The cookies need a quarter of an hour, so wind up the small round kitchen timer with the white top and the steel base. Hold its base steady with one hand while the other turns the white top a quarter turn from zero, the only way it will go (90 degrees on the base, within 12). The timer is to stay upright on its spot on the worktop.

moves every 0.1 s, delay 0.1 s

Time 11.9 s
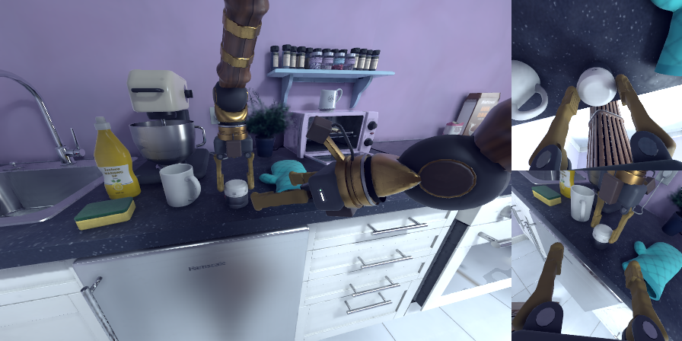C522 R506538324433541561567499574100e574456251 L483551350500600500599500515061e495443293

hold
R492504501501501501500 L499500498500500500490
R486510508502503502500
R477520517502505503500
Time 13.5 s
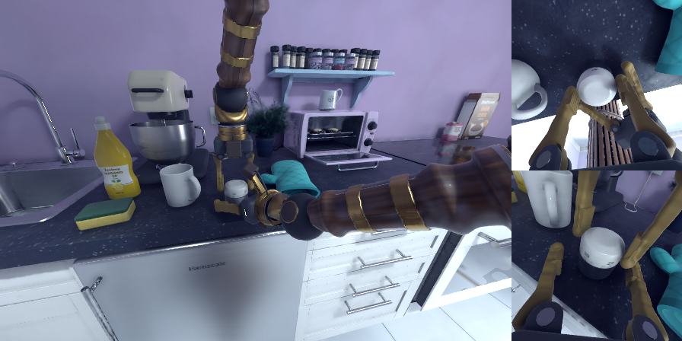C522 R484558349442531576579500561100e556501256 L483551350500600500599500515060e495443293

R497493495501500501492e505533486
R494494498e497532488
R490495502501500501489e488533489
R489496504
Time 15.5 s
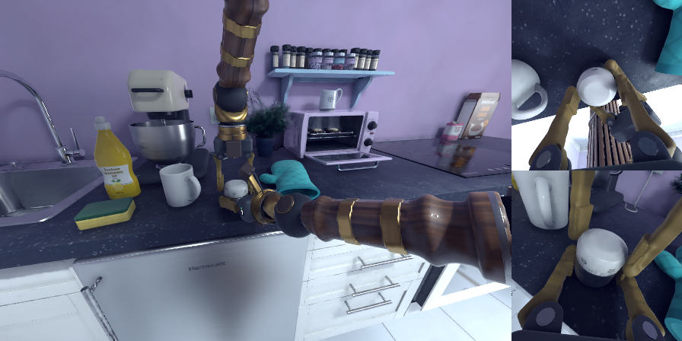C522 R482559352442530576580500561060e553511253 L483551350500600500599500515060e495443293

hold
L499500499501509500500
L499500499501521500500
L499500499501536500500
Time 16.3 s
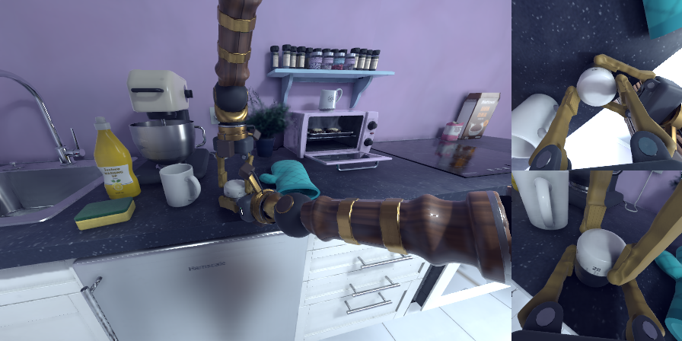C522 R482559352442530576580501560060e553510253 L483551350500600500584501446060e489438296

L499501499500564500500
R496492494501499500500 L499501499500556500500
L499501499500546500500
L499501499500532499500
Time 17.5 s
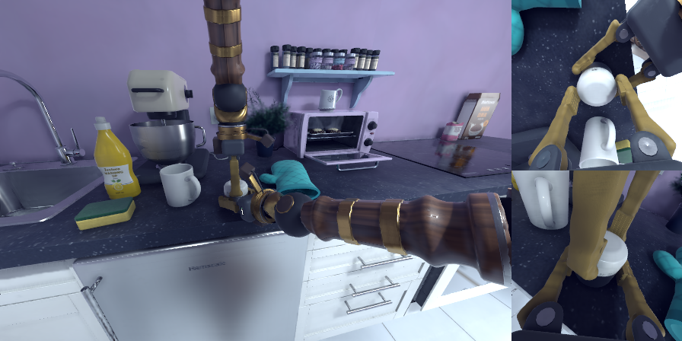C522 R482559352442530576579500561079e553511253 L483551350500600500513500401061e480434301

hold
R496492493500500500516
R498489490
R502486486500500500510
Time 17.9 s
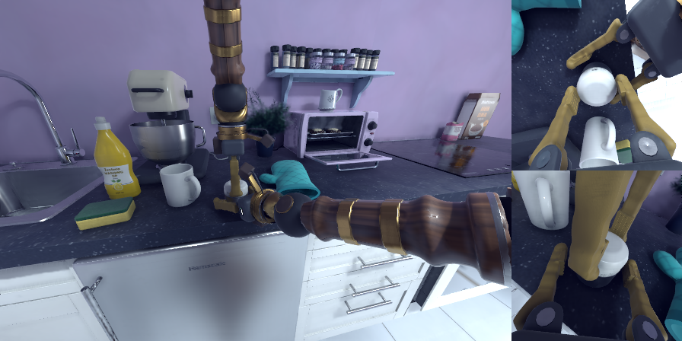C522 R482559352442530576579500561096e554510253 L483551350500600500513500401061e480434301

R509484479
R516484472 L499500500
R521483466499497499500 L497496505500501500500
R522482463498495498500 L493492513500503500500
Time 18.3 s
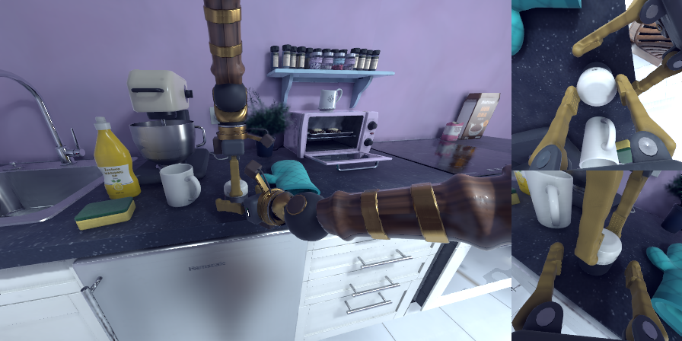C522 R487555344442531576579500561100e564500254 L483551350500600500513500401061e480434301

R525476462497492496500 L487488528500506500500
R527469462497490496500 L481487542501508500500
R528463463497489496500 L476490554501510500500
R528462465497490496500 L474493561501512500500
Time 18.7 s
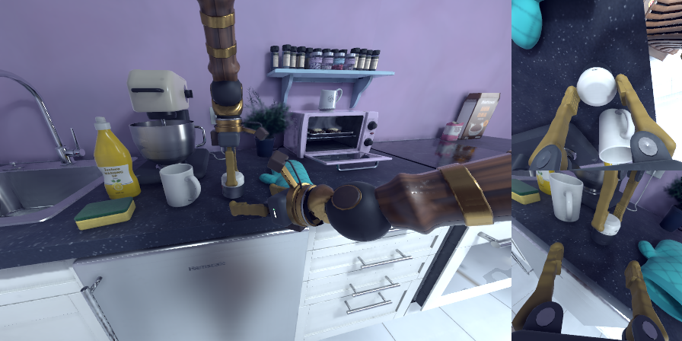C522 R498547332437537569574499568100e579485251 L478548363500600500504500400061e475437306

R522467470497491496500 L472496564501513500500
R515474477498493497500 L471498563501513500500
R507484485 L473501558501512500500
L475504551501511500500
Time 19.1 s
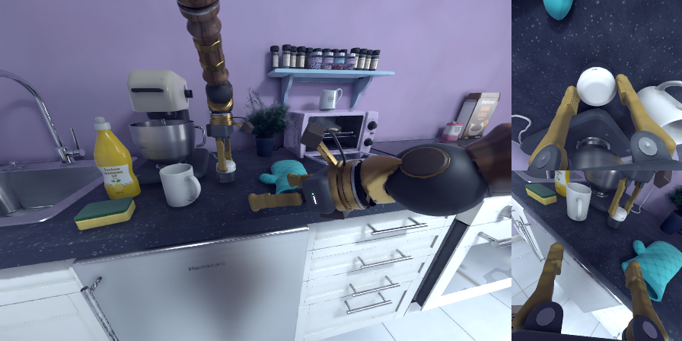C522 R506538325434541563568498573100e588474245 L469547385500600499489499401061e465450317

R498495496500498500500 L478508537500508500500
L482509524500506500500
L489506512500504500500
L494502503501503500500
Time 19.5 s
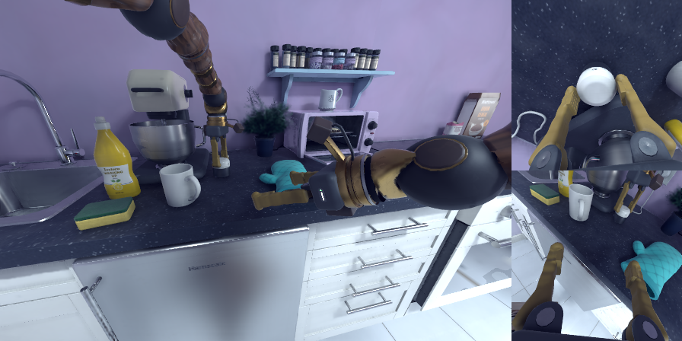C522 R506538324433541562567498574100e589474244 L463551397500600498481498402061e457467324

L497500496
hold
hold
hold
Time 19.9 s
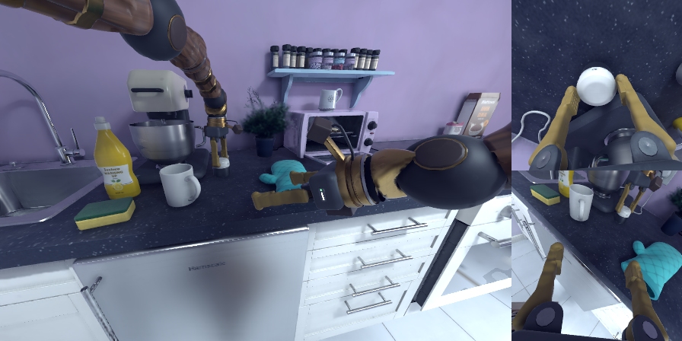C522 R506538324433541562567498574100e589474244 L463551399500600499479499402061e456470324

hold
hold
L497499489500500500515
hold
L497499488
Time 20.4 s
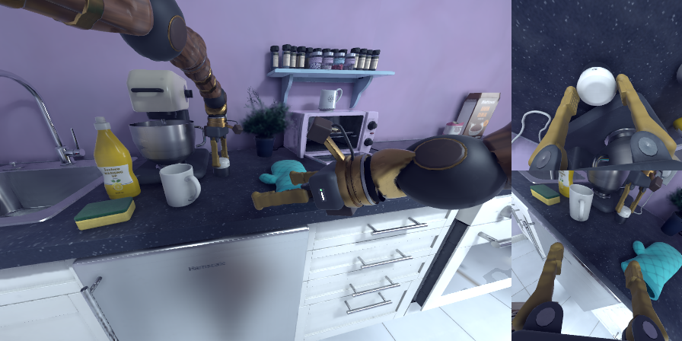C522 R506538324433541562567498574100e589475244 L463551399500600499479499402076e456471324

hold
L498498489500500499504
L497494488
L496489488
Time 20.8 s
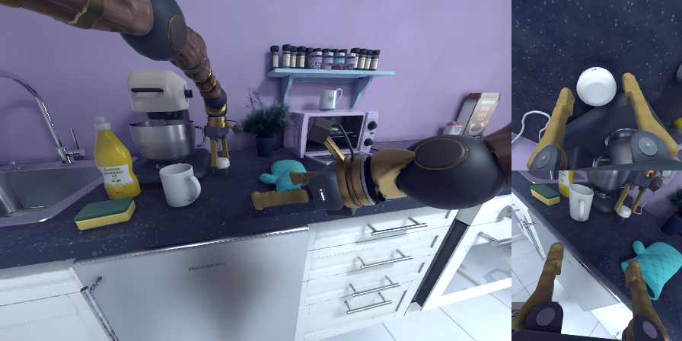C522 R506538324433541562567498574100e589475244 L463551399500600499479499402080e456470324

L496483488502499500500
L498479488505499501500
L499475489507500501500
L498473488509500501500
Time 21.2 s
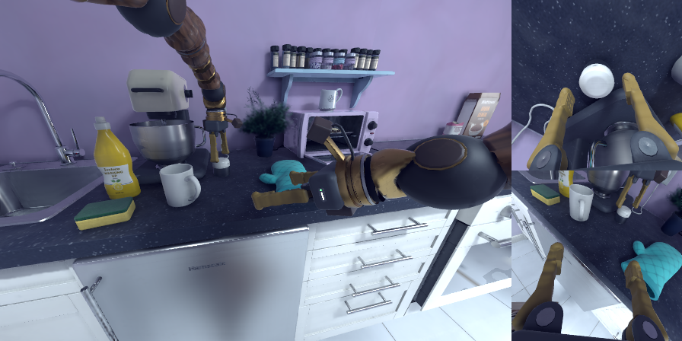C522 R506538324433541562567498574100e589475244 L463544399500600505479505402080e458459322

L498465486512500501500
L499457484517499502512
L501452484521500502500
L500454482521500503517
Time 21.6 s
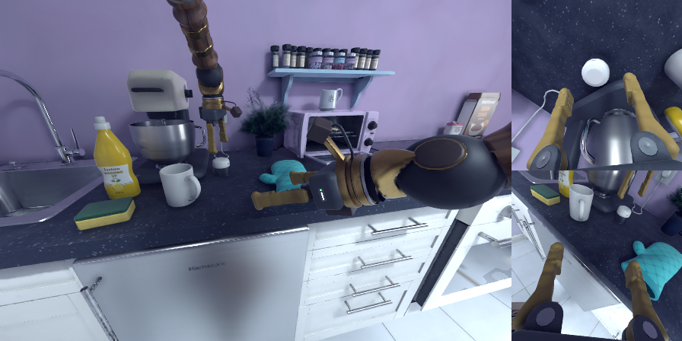C522 R506538324433541562567498574100e589475244 L464531395498597523479522405092e463438312

L499464485518500502500
L498475488514499502500
L498486492
L499493495504500501500
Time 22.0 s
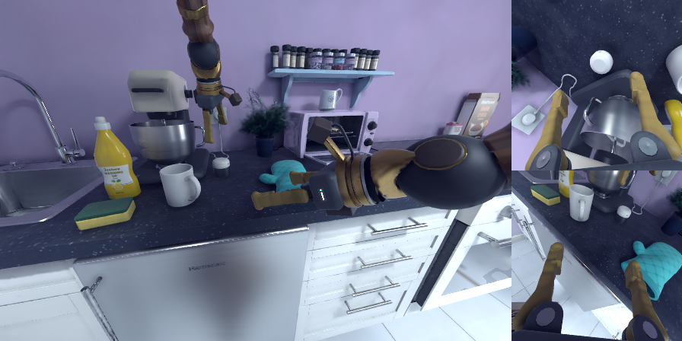C522 R506538324433541562567498574100e589475244 L464521391496592540478538410100e466426303

hold
hold
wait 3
L497499498
L497498497
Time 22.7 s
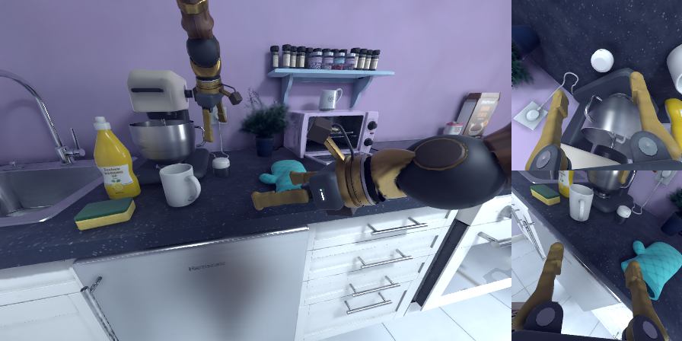C522 R506538324433541562567498574100e589474244 L464521390495591541478539411100e466425302

L497498497
hold
hold
hold
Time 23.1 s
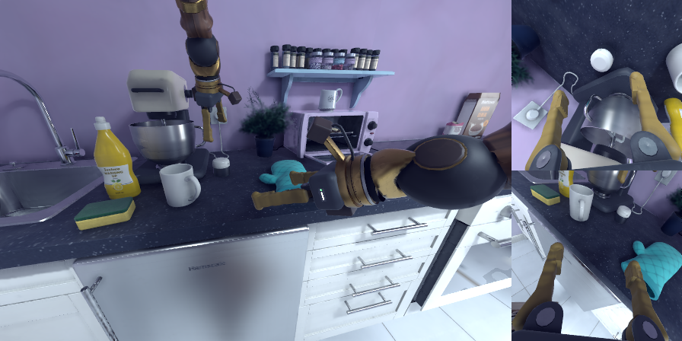C522 R506538324433541562567498574100e589474244 L464521390495591541478539411100e466425302

hold
hold
hold
hold
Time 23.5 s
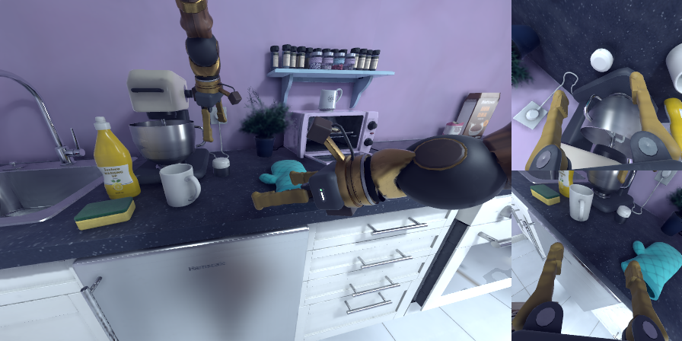C522 R506538324433541562567498574100e589475244 L464521390495591541478539411100e466425302

hold
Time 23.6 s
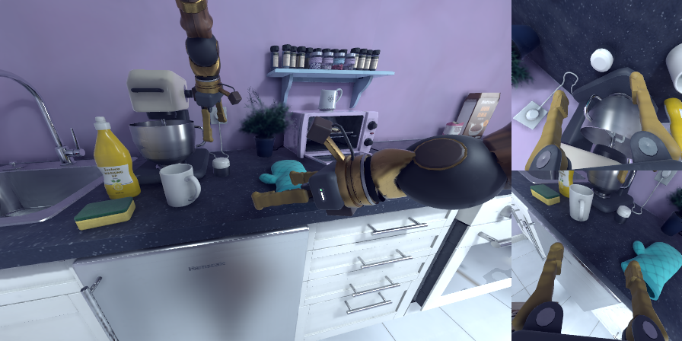C522 R506538324433541562567498574100e589475244 L464521390495591541478539411100e466425302

hold
hold
hold
hold
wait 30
done
